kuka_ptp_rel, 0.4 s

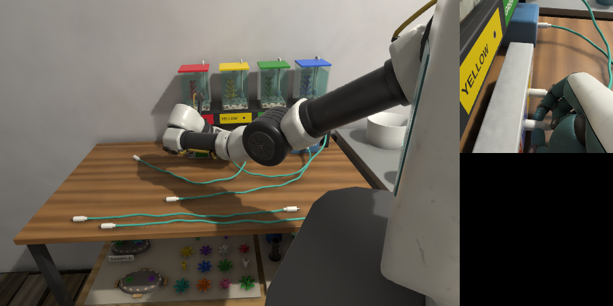R joints 51 6 31 -37 -103 166, 527 -433 28, 19 -51 -84, -94 -33 -2, 0, tips 13 35 107, 19 56 109, 6 45 63, -10 43 56, -22 42 51. Torso joints 337. Base. Camera 94 254 466, 47 -74 -48, -85 -52 -4

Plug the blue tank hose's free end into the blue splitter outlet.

PTP_REL {A1 -0.49, A2 -0.47, A3 0.54, A4 -0.14, A5 -0.30, A6 0.33}
GRIP(1.0)
SET_thumb({thumb_x -8.5, thumb_y -25.8, thumb_z 17.2})
SET_index({index_x -6.2, index_y 28.7, index_z 21.9})
